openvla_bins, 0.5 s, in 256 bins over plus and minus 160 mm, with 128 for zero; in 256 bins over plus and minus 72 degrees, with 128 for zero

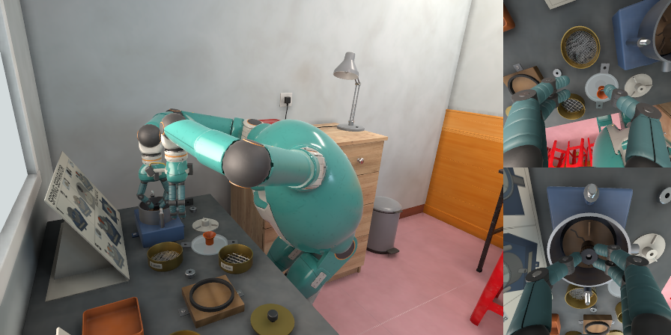R -321 122 1050, -2 95 33, 86 -15 49, 15, tips 0 -16 144, 12 17 146, -12 15 145. L -205 116 891, -2 95 33, -13 -33 94, 50, tips 0 34 145, 12 -33 146, -12 -33 147. Base. Camera 1348, 2 -95 -33

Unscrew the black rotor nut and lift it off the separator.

129 128 128 129 78 110 0 128 128 128 128 128 128 128 128 128 128 128 128 128 128 128 101 128 128 128 128 128 128 128 128 128 128 128 128
